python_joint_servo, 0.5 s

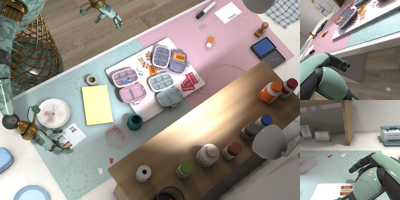R joints 157 67 -41 46 44 -49 -29, 378 -587 43, 62 45 -64, 58 -81 0, 42, tips 13 2 105, 13 76 106, 5 36 61. L joints 130 3 58 98 89 58 -85, 427 -20 24, 0 0 -100, -100 0 0, 81, tips 13 10 103, 18 -89 104, 3 -89 105. Torso joints 448. Camera 534 -1010 1363, 9 44 -89, 97 15 17
right.servo_j([2.738, 1.170, -0.723, 0.804, 0.764, -0.847, -0.512])
right.gripper.move(0.042)
right.move_thumb(0.013, 0.002, 0.105)
right.move_index(0.013, 0.076, 0.106)
right.move_middle(0.005, 0.036, 0.061)
left.servo_j([2.274, 0.047, 1.017, 1.706, 1.553, 1.015, -1.492])
left.gripper.move(0.081)
left.move_thumb(0.013, 0.010, 0.103)
left.move_index(0.018, -0.089, 0.104)
left.move_middle(0.003, -0.089, 0.105)
torso.move(0.448)

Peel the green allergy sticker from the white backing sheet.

right.servo_j([2.648, 1.219, -0.655, 0.722, 0.765, -0.876, -0.512])
right.move_thumb(0.012, 0.002, 0.105)
left.servo_j([2.274, 0.047, 1.016, 1.707, 1.552, 1.015, -1.491])
